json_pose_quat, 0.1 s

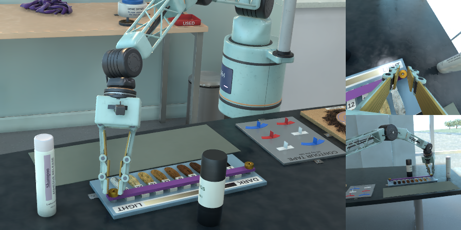R 864 899 64, 17 44 -88, 94 -35 0, 26. Camera 1170 2195 839, -31 -87 -39, -95 32 5
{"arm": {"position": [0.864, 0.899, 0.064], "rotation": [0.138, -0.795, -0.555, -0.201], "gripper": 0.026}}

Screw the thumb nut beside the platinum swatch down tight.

{"arm": {"position": [0.863, 0.899, 0.064], "rotation": [0.118, -0.849, -0.470, -0.211], "gripper": 0.016}}
